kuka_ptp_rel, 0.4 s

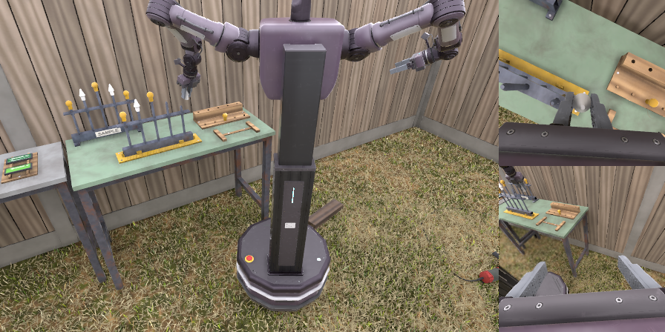R joints 46 136 -82 107 -8 78 -126, 265 -485 1184, 45 74 -49, 86 -52 0, 110. L joints 21 119 -49 127 -47 -14 -17, 330 511 1026, 24 29 -93, 78 -63 1, 25. Torso joints 829. Base. Camera -1188 164 1615, 83 1 -56, 1 -100 0

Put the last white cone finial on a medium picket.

R: PTP_REL {A1 -0.02, A2 -0.10, A3 0.07, A4 -0.05, A5 -0.03, A6 -0.05, A7 0.05}
L: PTP_REL {A1 5.19, A2 11.87, A3 -12.00, A4 -1.88, A5 6.05, A6 7.95, A7 0.82}
L: GRIP(0.4)
